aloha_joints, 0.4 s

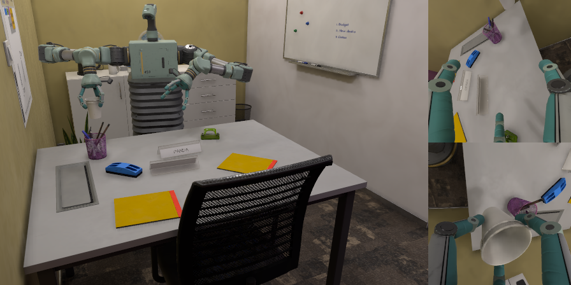R joints 106 65 -100 123 109 -91 98, 474 -305 201, 34 5 -94, 92 -22 32, 62, tips 0 -39 146, 35 19 146, -35 19 146. L joints 68 53 -68 141 -141 67 -83, 435 66 212, 45 -66 -60, -87 -47 -13, 142, tips 0 82 147, 71 -41 147, -71 -41 147. Torso joints 305. Base. Camera 2159 -44 625, -92 18 -36, 19 98 0
[1.181, 0.918, -1.184, 2.453, -2.469, 1.161, -1.456, 1.00, 0.000, 0.082, 0.147, 0.071, -0.041, 0.147, -0.071, -0.041, 0.147, 1.841, 1.139, -1.749, 2.153, 1.899, -1.589, 1.719, 0.44, 0.000, -0.039, 0.146, 0.035, 0.019, 0.146, -0.035, 0.019, 0.146, 0.305, 0.000, 0.000, 0.000]

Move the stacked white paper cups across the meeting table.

[1.181, 0.918, -1.184, 2.453, -2.469, 1.161, -1.456, 1.00, 0.000, 0.082, 0.147, 0.071, -0.041, 0.147, -0.071, -0.041, 0.147, 1.820, 0.871, -1.731, 2.020, 1.903, -1.571, 1.782, 0.34, 0.000, -0.038, 0.146, 0.030, 0.017, 0.146, -0.031, 0.019, 0.145, 0.305, 0.000, 0.000, 0.000]
